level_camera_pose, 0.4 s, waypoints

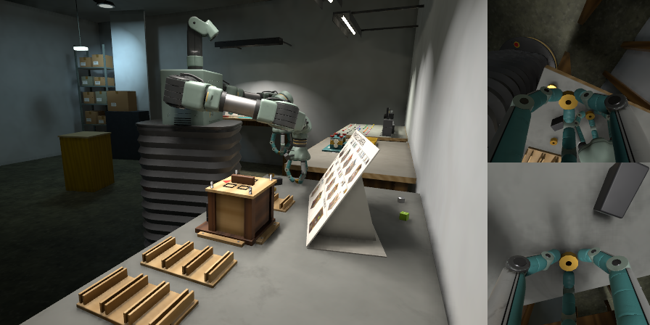R 245 370 1323, 0 100 0, -25 0 97, 31, tips 0 -22 147, 20 12 147, -22 12 146. L 181 270 1454, 0 100 0, 87 0 48, 20, tips 0 17 146, 16 -10 146, -16 -9 147. Base. Camera 387, 0 22 98, 100 -1 0
R561592581500600500475500597031t500500500i500500500m500500500 L545567614500600500587500548020t500500500i500500500m500500500 B500500500

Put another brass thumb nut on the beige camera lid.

R561592581500600500475500597021t500504499i497498499m506497500 L545567614500600500587500549005t500482491i475513484m528515480
